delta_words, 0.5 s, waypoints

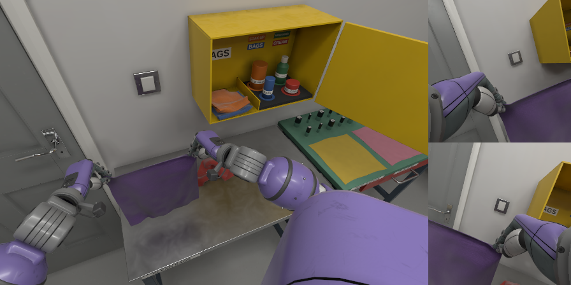R -54 516 472, -48 83 27, -34 -47 82, 0, tips 13 47 123, 22 50 126, 4 54 128, -13 47 121. L -286 512 377, 15 83 53, 34 47 -82, 0, tips 15 -41 125, 22 -51 126, 8 -49 124, -13 -47 122. Base. Camera 824, 1 70 71, 100 -2 0

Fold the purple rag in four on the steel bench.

R left 26 down 29 away 64 tipaway 0t508534479i496476487m501483490r500501500 L left 26 down 25 away 64 tipaway 0 open 1t506459476i496527486m497511494 B500500500
